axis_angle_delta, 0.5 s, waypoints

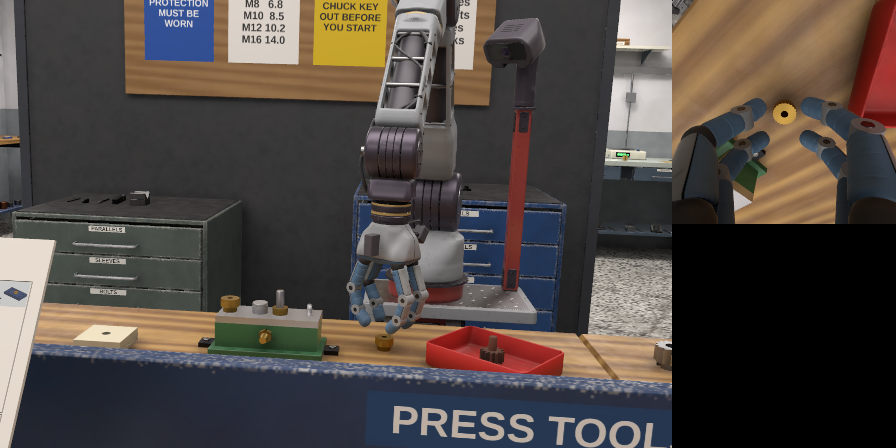R 740 -83 49, 1 0 -100, 59 81 0, 31, tips 18 -24 147, 18 24 147, -18 24 147, -18 -23 147. Camera 1750 -81 363, -98 -8 -17, -9 100 3

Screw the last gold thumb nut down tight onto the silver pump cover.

position: 0.1 0.0 -2.7; rotation: 0.01 0.10 1.00 0.5; gripper: 0.9; thumb: 0.0 0.9 -0.1; index: 0.0 -1.1 -0.2; middle: 0.0 -1.0 -0.2; ring: 0.0 1.0 -0.2
